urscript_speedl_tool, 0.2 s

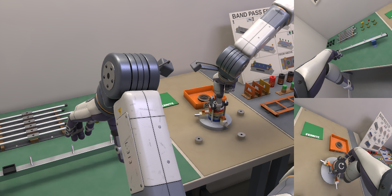R 235 585 976, 0 100 0, 11 0 99, 28, tips 15 16 124, 15 74 125, 7 45 63, -10 43 56, -22 42 51. L -91 424 545, 0 100 0, 72 0 -70, 96, tips 15 12 123, 21 -106 124, 4 -106 125, -13 -107 122, -28 -104 102. Base. Camera 665, 0 50 86, 100 1 0

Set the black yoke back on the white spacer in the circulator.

speedl(in_tool([0.000, 0.000, 0.000, 0.00, 0.00, 0.00]), a=5) # right
rq_move(221) # right
set_thumb([0.000, -0.010, 0.002]) # right
set_index([0.001, 0.012, 0.006]) # right
set_middle([0.000, 0.000, 0.000]) # right
set_ring([0.000, 0.000, 0.000]) # right
set_little([0.000, 0.000, 0.000]) # right
speedl(in_tool([0.000, 0.000, 0.000, 0.00, 0.00, 0.00]), a=5) # left
rq_move(0) # left
set_thumb([0.000, 0.000, 0.000]) # left
set_index([0.000, 0.000, 0.000]) # left
set_middle([0.000, 0.000, 0.000]) # left
set_ring([0.000, 0.000, 0.000]) # left
set_little([0.000, 0.000, 0.000]) # left
set_base([0.000, 0.000, 0.00])
